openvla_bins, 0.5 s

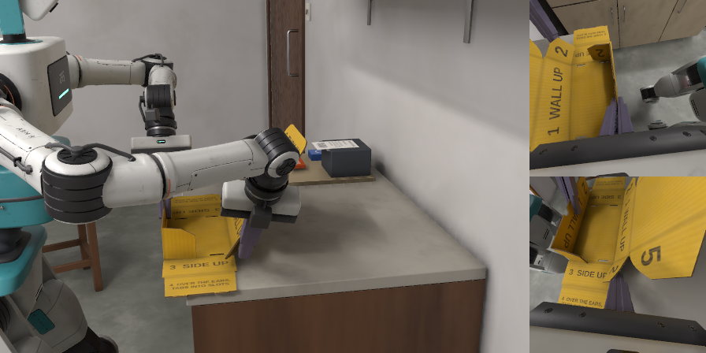R -37 137 1095, -20 67 71, 98 11 17, 0. L -213 78 1255, 8 98 -21, -99 6 -12, 3. Base. Camera 1337, -2 -95 -31

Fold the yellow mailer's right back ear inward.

98 101 147 128 128 128 0 128 128 128 128 128 128 0 128 128 128
